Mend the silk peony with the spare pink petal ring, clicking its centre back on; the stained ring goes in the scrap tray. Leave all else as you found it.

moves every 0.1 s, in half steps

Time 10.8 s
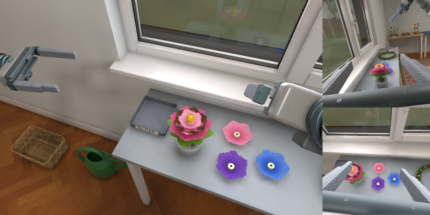C551 R553584319516566574591519463128e585579201 L423609376599507486486503401128e324656331

R507526496494498501500 L502498496
R500544500
hold
R506528499
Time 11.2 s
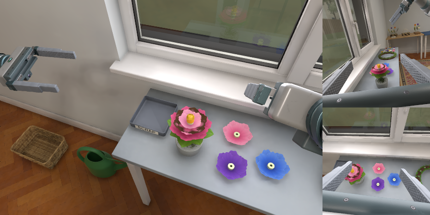C551 R552586319515568572591518463128e585578200 L423609376599507486486502401128e324656331

R507526496
hold
hold
hold
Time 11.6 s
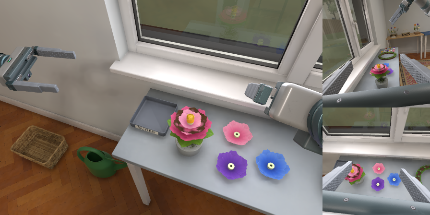C551 R552586319515568572591518463128e585578200 L423609376599507486486502401128e324656331

hold
R503528498
R503528501492496502500
R499530510491492501500
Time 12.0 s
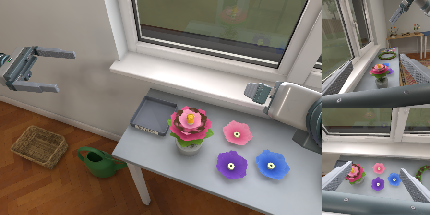C551 R552586320515568572591518464128e585578200 L423609376599507486486502401128e324656331

R495534519490488499500e542492603
R490536529491482496500e543492612
R485538537491478496500e544496618
R478540545492472495500e546506629
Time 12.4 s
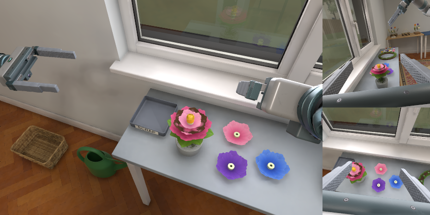C551 R549588325510570571595515473128e586576204 L423609376599507486486502401128e324655331

R472540554494466494500e546512640
R463540564498462492500e546520649
R457542569499458494500e545528655
R452548572501456495500e543542658
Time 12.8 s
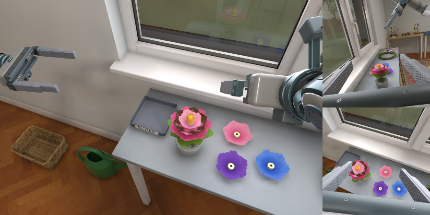C551 R543595337498571570599510492128e590574214 L423609376599507486486502401128e324656331

R448556573502454496500e541558659 L503502498
R445564572503454498500e538574659
R443572569503454498500e533582655
R444578566504454500500
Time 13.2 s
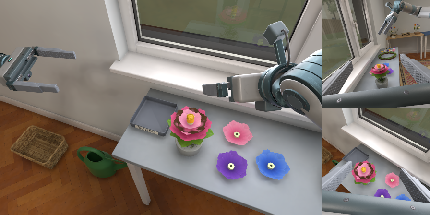C551 R535605349483571568598506517128e593576227 L423609376599507486486502401128e324655331

R446586558505456501500
R451592550505460501500
R454598541505462501500e512618618 Le477506481
R459602533504466500500e505624611
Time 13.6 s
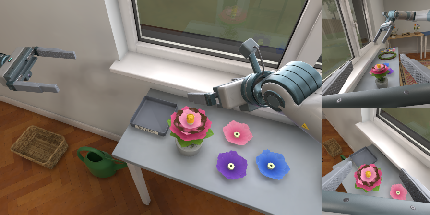C551 R526619359469569565592505539128e595584239 L423609376599507486486502401128e324655330

R464604526504468500500e502628594
R466604520506472503500e494638585
R469596514506474503500e492632572
R473590509506478503500e487632564
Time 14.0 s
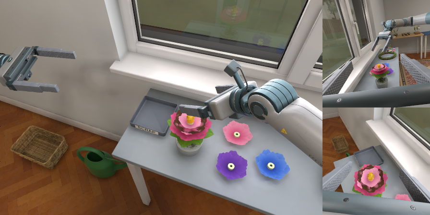C551 R520635365458566562584503554128e596596246 L423609376599507486486502401128e324655331

R477582504506482503500e483628554
R479572501506484503500e481620546
R485564497506488503500e478610541
R489554497505490501500e481596535
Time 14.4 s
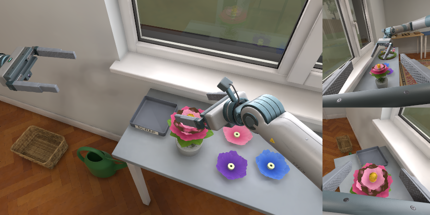C551 R515646366452563561579501561128e595608249 L423609376599507486486502401128e324656331

R492544495504492502500e482584532
R496534493
R500524493501496502500
hold
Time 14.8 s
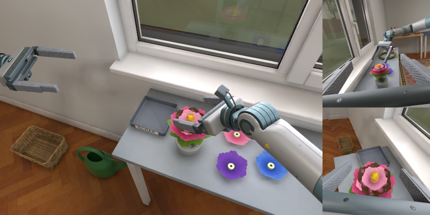C551 R514651367451562561578500563128e593614249 L423609376599507486486502401128e324656331

hold
R506506490498498501500
hold
hold
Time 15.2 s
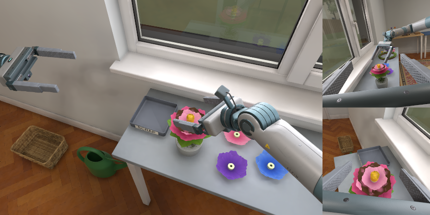C551 R514651367450562561578500563128e594614249 L423609376599507486486502401128e324656331

R505506492 L512514497
L524528497499498503500
L544550492500496504500
L560568488500494507500
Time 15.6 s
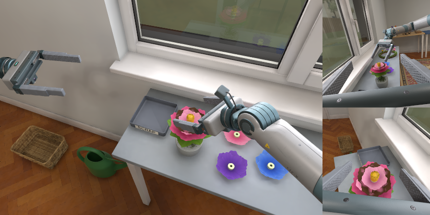C551 R514651367451562561578500563128e594614249 L427614375599508488487502401128e325657330

L576584483499492510500
L584594481498490513500
L588598480498490513500
L590600479499488514500
